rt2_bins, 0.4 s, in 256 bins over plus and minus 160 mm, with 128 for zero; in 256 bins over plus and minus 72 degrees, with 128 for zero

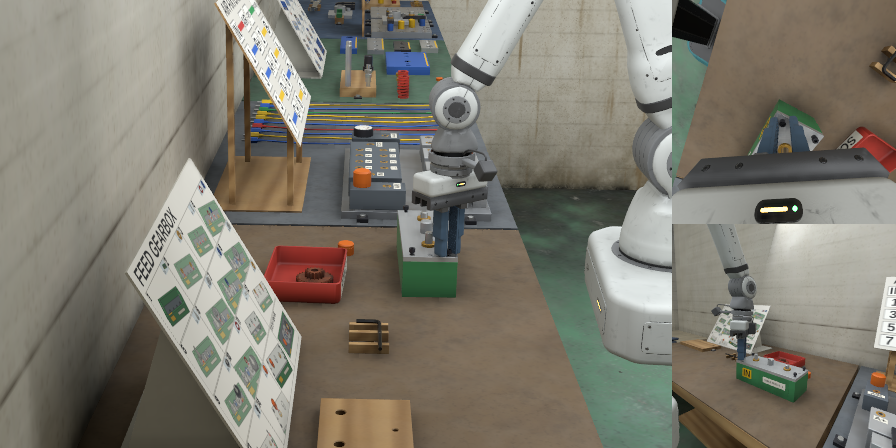R 396 34 82, 0 0 -100, 77 64 0, 16. Base. Camera 408 1660 672, 9 -94 -33, -99 -10 1

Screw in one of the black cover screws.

0 128 128 128 128 129 175 255 128 128 128
